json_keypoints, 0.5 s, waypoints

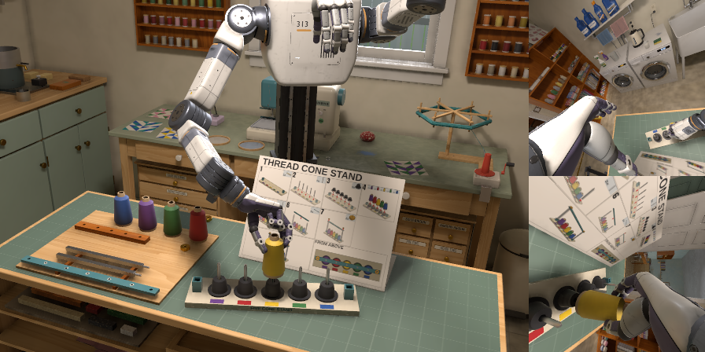R 624 -205 161, 61 22 -76, -35 94 -1, 40, tips 15 18 125, 24 73 126, 6 72 125, -10 43 56, -22 42 51. L 558 -96 635, 0 0 -100, -100 0 0, 96, tips 15 12 123, 21 -106 124, 4 -106 125, -13 -107 122, -28 -104 102. Base. Camera 1734 -420 840, -90 15 -40, 16 99 2
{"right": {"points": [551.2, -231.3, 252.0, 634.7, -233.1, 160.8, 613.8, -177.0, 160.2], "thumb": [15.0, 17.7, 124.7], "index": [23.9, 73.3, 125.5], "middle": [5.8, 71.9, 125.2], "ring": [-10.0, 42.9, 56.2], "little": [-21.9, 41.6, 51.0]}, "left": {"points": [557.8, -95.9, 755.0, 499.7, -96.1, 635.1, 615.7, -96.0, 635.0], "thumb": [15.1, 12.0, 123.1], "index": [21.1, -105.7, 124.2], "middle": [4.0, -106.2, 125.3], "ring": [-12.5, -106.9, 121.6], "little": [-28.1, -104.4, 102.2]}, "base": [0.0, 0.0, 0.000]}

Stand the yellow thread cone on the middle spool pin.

{"right": {"points": [550.4, -231.4, 200.0, 631.4, -226.4, 108.8, 615.6, -184.0, 108.2], "thumb": [17.3, 35.8, 121.0], "index": [22.9, 63.6, 123.9], "middle": [5.7, 64.8, 123.1], "ring": [-10.1, 42.7, 56.1], "little": [-21.3, 41.2, 51.3]}, "left": {"points": [557.4, -96.1, 755.1, 499.4, -96.2, 635.1, 615.4, -96.1, 635.1]}}
